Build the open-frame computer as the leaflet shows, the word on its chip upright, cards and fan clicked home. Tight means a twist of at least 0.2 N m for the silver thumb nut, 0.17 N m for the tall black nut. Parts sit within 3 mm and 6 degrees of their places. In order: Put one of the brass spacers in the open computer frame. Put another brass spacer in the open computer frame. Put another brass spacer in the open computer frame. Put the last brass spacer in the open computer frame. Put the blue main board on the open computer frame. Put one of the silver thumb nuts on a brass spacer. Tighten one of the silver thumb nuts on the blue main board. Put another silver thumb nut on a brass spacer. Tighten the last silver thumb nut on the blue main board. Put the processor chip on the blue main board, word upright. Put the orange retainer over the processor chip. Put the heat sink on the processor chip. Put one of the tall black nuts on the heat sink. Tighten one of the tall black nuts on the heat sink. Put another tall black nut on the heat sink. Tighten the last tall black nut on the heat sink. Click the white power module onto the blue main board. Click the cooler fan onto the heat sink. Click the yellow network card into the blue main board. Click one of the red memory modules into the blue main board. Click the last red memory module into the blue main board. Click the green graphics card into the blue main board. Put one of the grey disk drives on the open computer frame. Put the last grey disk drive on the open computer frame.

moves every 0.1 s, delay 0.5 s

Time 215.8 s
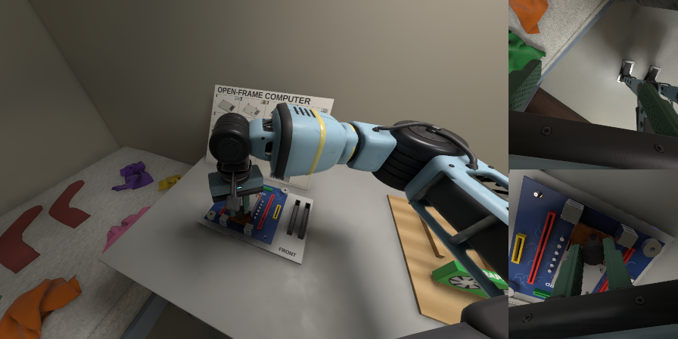C542 R488598317500600500400500493023e564548309 L374592265500600500599500517110e355548192

R501500501500552499500e500498500
R501500501500552499500
R501500501500552499500
R501500500500552499500e500498500
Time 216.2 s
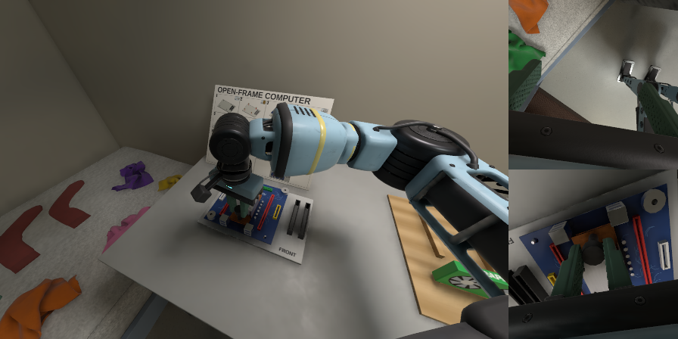C542 R488598317500600500424500565023e564548309 L374593265500600500599500517110e355548192

R501500500500552499500
R501500500500552499500
R501500500500553499500e499498500
R501500500500552500500
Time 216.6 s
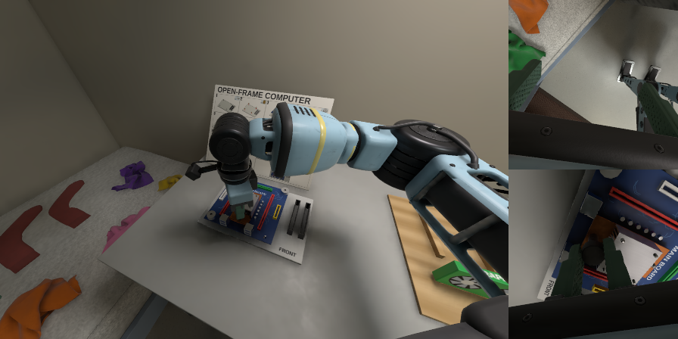C542 R488598317500600500492500600023e564548309 L374592265500600500599500517110e355548192

R501500500500552500500
R501500500500552499500e499499500
R501500500500552499500
R501500500500552500500
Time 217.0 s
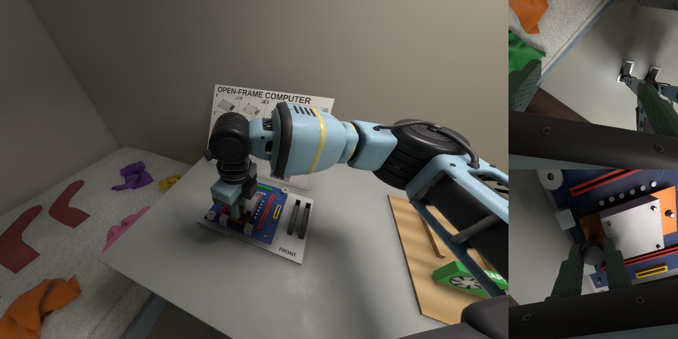C542 R488598317500600500565500576023e564547309 L374592265500600500599500517110e355548192

R501500500500552499500e499498500
R501500500500552499500
R500500500500552499500e499497500
R500500500500552499500
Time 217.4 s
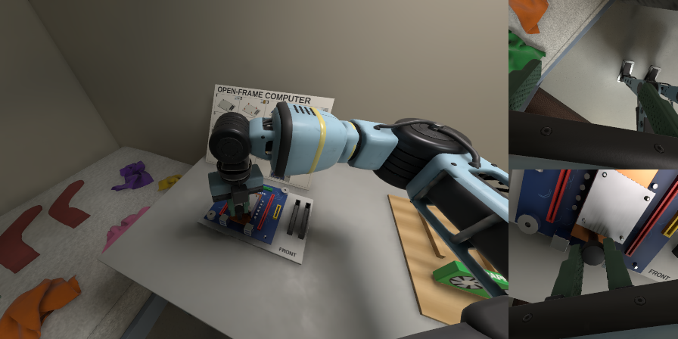C542 R488598317500600500600500508023e564547309 L374592265500600500599500517110e355548192

R500500500500548499500
R500500500500530499500
R500500500500511500500
hold
